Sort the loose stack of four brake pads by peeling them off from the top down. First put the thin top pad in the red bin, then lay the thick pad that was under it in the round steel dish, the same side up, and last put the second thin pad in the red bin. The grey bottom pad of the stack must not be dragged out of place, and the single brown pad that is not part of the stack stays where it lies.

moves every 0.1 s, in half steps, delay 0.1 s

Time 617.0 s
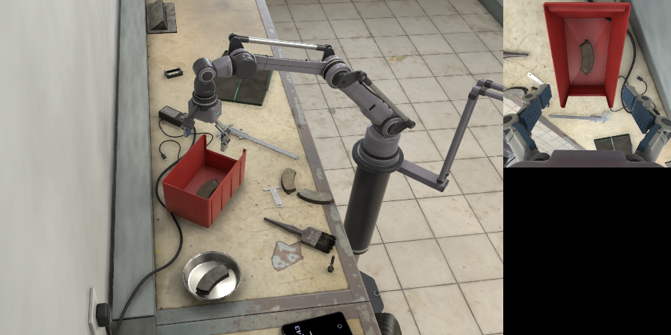C543 R479755548500600500412500547106

hold
hold
hold
hold
hold
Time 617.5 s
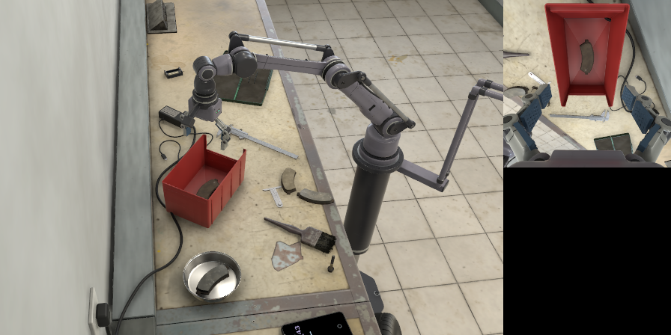C543 R479754548500600500412500547106

hold
hold
hold
hold
hold
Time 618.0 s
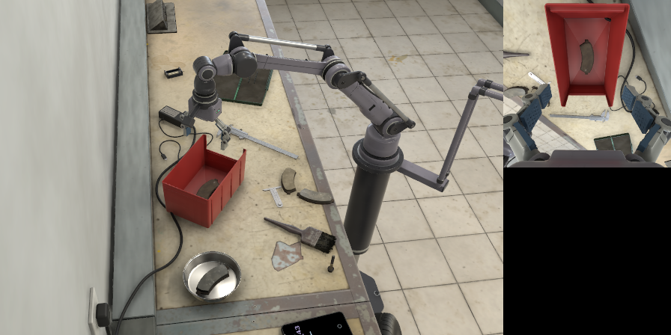C543 R479754548500600500412500547106

done
